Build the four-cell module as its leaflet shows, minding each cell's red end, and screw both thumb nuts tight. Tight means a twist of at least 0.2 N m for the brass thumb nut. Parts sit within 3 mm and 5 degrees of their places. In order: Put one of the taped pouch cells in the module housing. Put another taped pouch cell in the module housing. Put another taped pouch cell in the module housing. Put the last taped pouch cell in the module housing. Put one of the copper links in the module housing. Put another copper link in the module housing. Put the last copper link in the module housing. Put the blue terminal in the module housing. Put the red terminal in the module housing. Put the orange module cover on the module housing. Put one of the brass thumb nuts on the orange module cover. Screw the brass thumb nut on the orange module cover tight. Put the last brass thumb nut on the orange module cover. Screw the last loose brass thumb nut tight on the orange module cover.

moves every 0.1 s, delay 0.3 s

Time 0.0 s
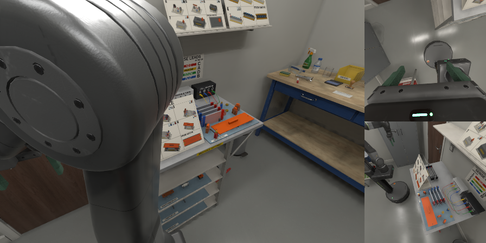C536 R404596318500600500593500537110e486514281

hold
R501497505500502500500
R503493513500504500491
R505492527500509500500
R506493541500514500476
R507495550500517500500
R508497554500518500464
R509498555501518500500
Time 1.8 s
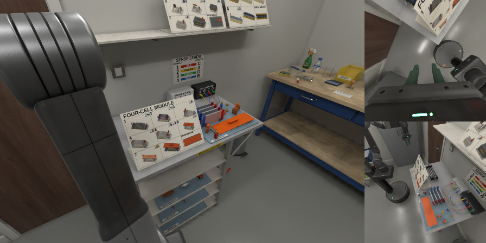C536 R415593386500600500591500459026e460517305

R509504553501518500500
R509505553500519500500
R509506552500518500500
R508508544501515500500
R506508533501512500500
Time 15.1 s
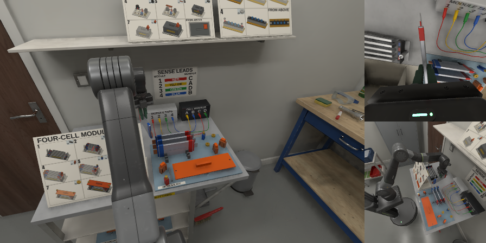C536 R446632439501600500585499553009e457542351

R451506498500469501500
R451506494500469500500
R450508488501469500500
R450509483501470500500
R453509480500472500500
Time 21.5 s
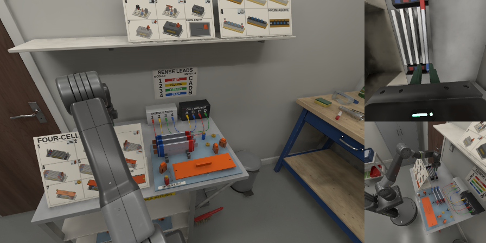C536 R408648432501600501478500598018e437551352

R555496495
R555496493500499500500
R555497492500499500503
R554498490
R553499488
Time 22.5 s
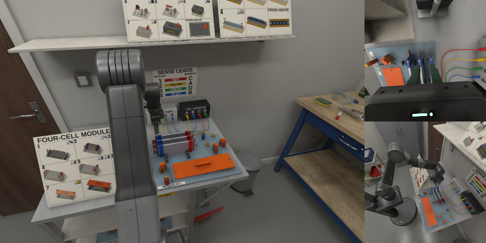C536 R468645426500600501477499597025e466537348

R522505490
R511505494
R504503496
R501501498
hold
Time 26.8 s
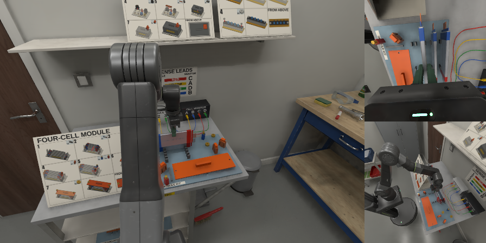C536 R487642419500600500477500597009e475532342

R449484513
R448486513
R448488512
R447489511500501500500
R447492510
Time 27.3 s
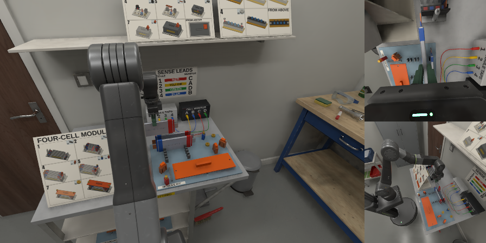C536 R461631425500600500477500597009e464532342

R446494508
R446496504
R446499500
R446503495
R447507491
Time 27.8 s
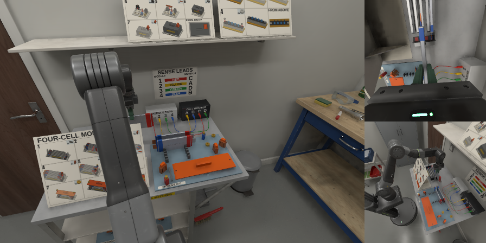C536 R435627431501600500478501597009e451539346

R450513486
R454519484
R464525485
R475527488
R487522493
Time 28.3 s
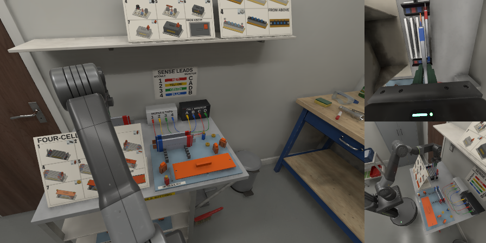C536 R402631429501600500478500597009e437546346

R496514496500501501500
R500507498
R501502499
R501500499
R501499499
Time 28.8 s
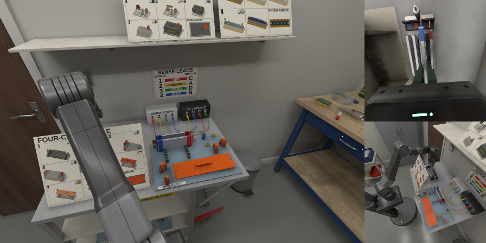C536 R390644424500600500478500598009e429551346

hold
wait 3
R502498500
R503498500
hold
hold
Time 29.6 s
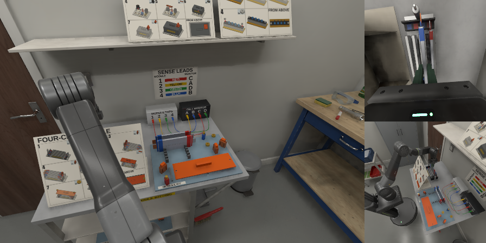C536 R390645424500600500478500598009e429551347

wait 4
R501505499500499501500
R501511499500499503500
R502514499
R503513500500500502500
R502511499
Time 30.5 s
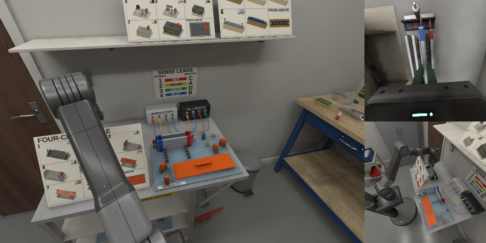C536 R390647424498600500477500597009e429551347

R501507499
R502505499
R503504500
R502505500499500499500
R500507499500500499500
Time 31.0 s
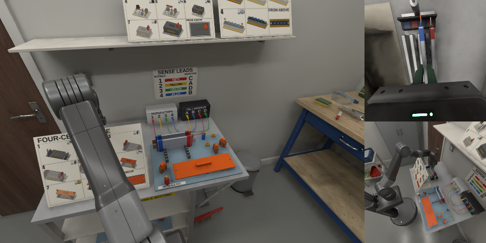C536 R390654424496600500478499597009e429553349

R499508498501500498500
R499507498
R499506499500500499500
R500504499
R501501499
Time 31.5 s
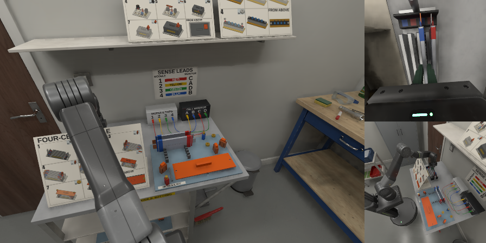C536 R390658424498600500478500598009e427555350

R501500499500500500500
hold
hold
R501498499500500500500
hold
hold
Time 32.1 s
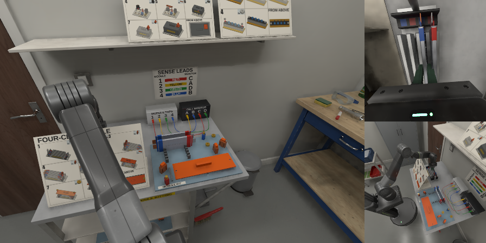C536 R390660424500600500478500598009e426557350

hold
R501499500500500500514
R501499500500500500504
hold
R501499499
R501496500
R501488500
R503481499
R508479500
R518481501
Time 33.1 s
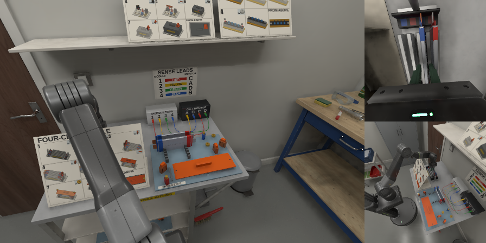C536 R390660424500600500478500598013e426557351

R533485503
R546488505500500500504
R553491505
R555493505500500500506
R555494504
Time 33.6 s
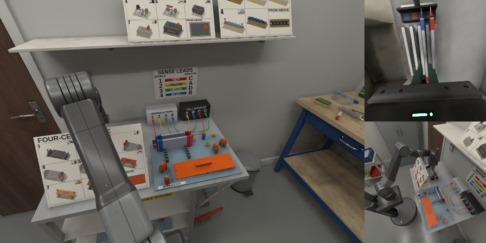C536 R398650425500600500478500598013e432550348

R555494504500500500509
R555495503
R556496502
R556497501
R555497501500499499503
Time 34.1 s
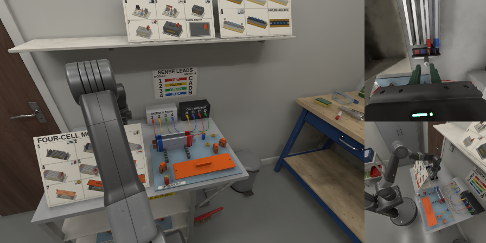C536 R427647428499600500478500598022e447543349

R555498500
R555498499
R555499498
R553501497
R548504496
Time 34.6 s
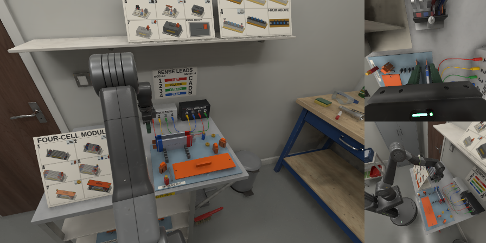C536 R458645429499600500477500597025e462539350

R539505496
R526506497
R514505498
R505503498
R501502498
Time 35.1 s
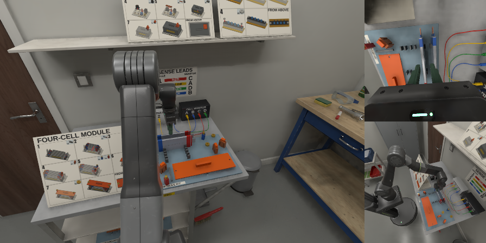C536 R485647428499600500477500597025e474538351

hold
hold
hold
hold
hold
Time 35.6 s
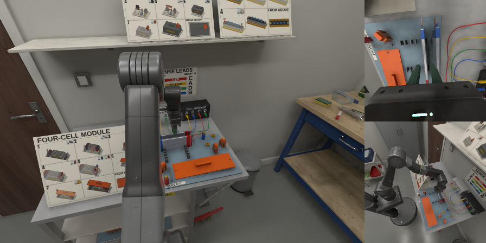C536 R489649428500600500477500597025e476539352

R499499499
R498499499
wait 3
R500505499
R499512499
R499518498
R499521498
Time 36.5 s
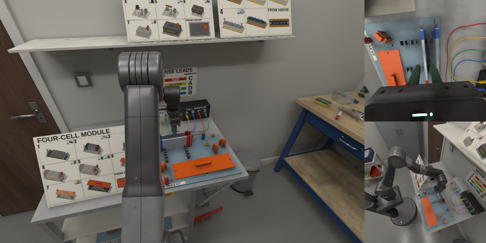C536 R488649428500600500477500597025e475539352

R500519499
R500514499
R500507498
hold
hold
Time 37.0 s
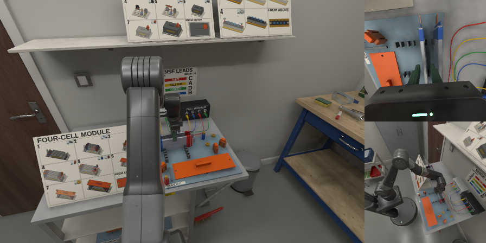C536 R488659428500600500477500597025e475543356

R499499499501500500474
hold
hold
R500499499
hold
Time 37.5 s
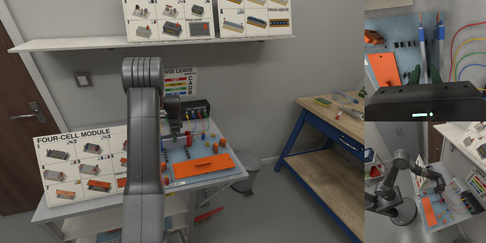C536 R488661427500600500477500597025e475543356

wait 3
R500490499
R500479499
R499468499
R499461498
R499457499500504500500
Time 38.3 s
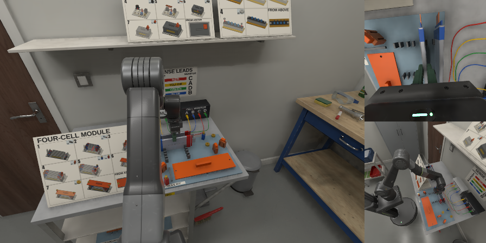C536 R488660427500600500477500597009e475543356

R497457501500510500500
R489462510500519500500
R480469520500526500500
R473477525500529500500
R468481526500530500500
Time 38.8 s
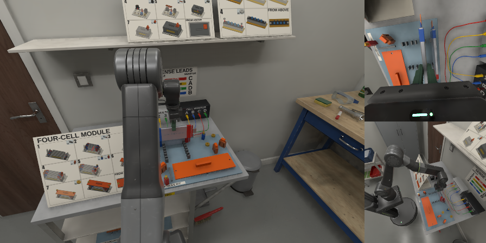C536 R488639428500600500484500599009e475535347

R465483522501531500500
R464486517501532500500
R464487511500532500500
R464489506500531500500
R464491501501531500500
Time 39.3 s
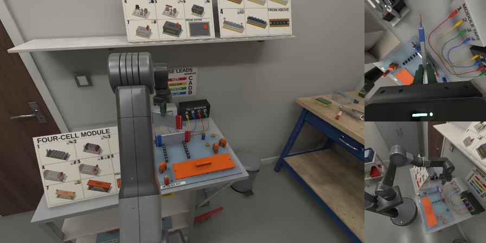C536 R473627441500600500539500592009e469540352

R464493496501532501500
R464493491500532501500
R464494487500531500500
R464496483500531500500
R464497480500531500500
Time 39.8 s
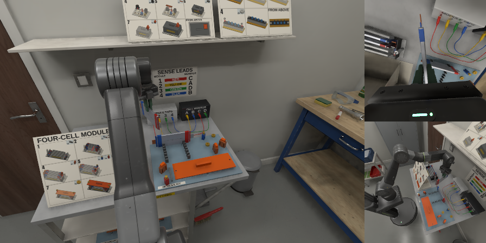C536 R453622444500600501585499553009e460542353

R465498477500532501500
R465499476500532501500
R466500476500531500500
R465502476500531500500
R465504476500532500500
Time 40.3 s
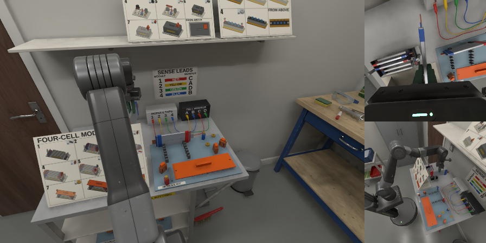C536 R433621435500600501600500495009e452539346

R465505477500532501500
R466508480500531501500
R466511484500531500500
R465517489500532500500
R465521493500531500500
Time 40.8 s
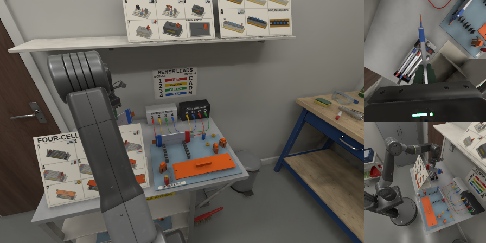C536 R414624422500600500579500439009e444536339

R471528498500526501500
R478531501501520501500
R488525501500512500500
R495515500500505500500
R500507500
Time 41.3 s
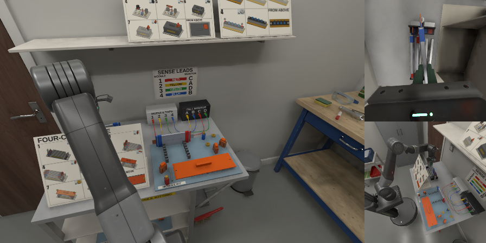C536 R395635417501600500533500406009e434542340

R502502499
R502500499
R501500500
hold
hold
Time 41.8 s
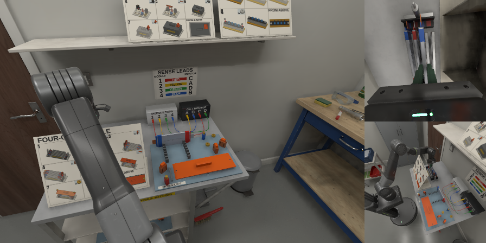C536 R391644418501600500522500402009e430547343

hold
hold
hold
R502498499
R503498499
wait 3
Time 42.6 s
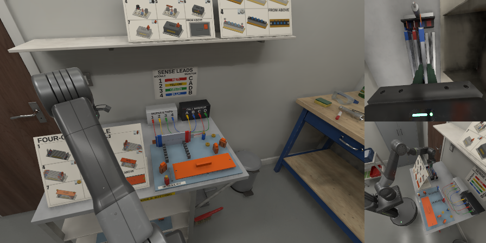C536 R391645418501600500522500402009e430547343

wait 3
R501505500
R501511500
R501514500500500499500
R500513500
R500510499501500499500
R501507499
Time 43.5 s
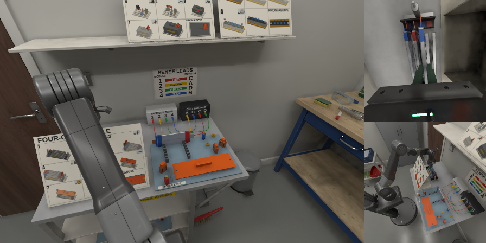C536 R392648418501600500522500402009e430548344

R500505499
R499505499
R500505499500500501500
R501507499500500502500
R502508500499500503500
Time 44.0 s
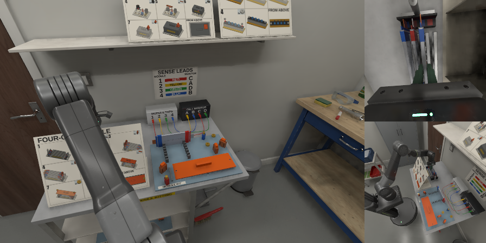C536 R392654418502600501522500402009e428550345

R502508500
R501506499500500502500
R501504499
hold
hold
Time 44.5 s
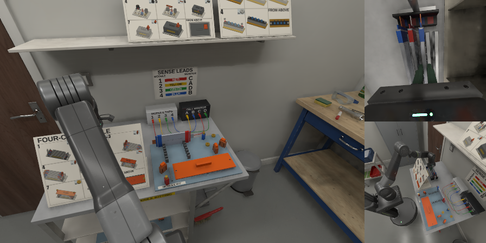C536 R392659418500600500522500402009e427552347

R501501499500500501514
R501501499500500501504
hold
hold
R501495501
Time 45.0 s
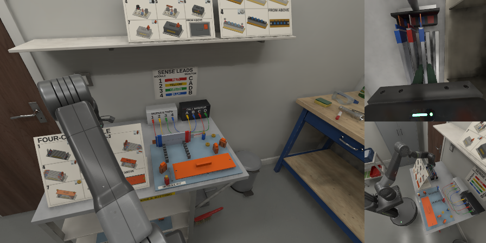C536 R392660418499600500522501402009e427552347

R501485500
R504478499
R508478500
R520481503
R535485507500500500505
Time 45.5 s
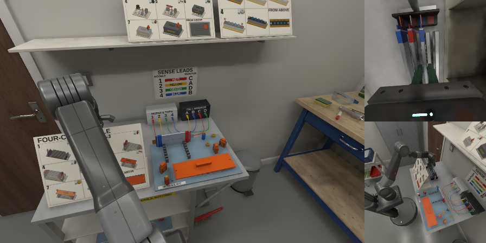C536 R392658418499600500522500402013e428551346

R547488509
R553491509
R555493510500500499507
R555494510
R554495510
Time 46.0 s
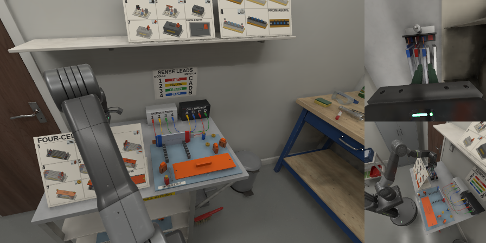C536 R406649421498600500522501402013e437545346

R554496510500499500500
R554496510500499500504
R555497510
R555498510500500499500
R554499510
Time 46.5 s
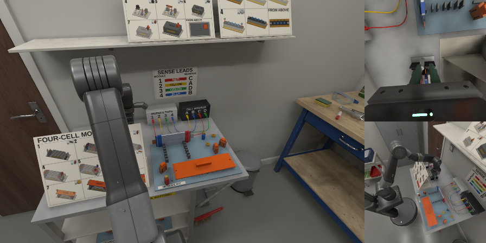C536 R436646427499600500523501403020e451540348

R554500510
R554501510
R549503509500500499504
R542504507
R530505505
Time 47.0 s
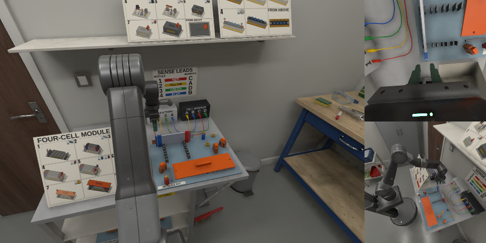C536 R466645433499600500523500403024e465541352

R518505502
R508504501
R503502500501500499497
R501501499
R500500498500500500500
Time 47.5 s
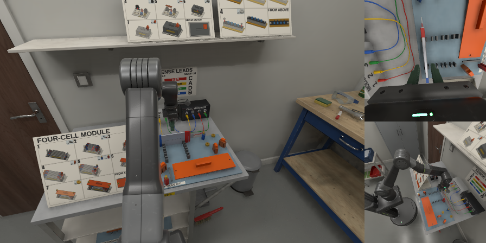C536 R485648437500600500523500403028e474544357

hold
hold
R499499499
hold
hold
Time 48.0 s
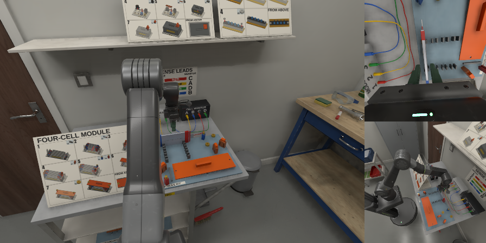C536 R487649438500600500523500403025e475544358

hold
hold
hold
R498499498
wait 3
R500505499
R499512499
R499518498
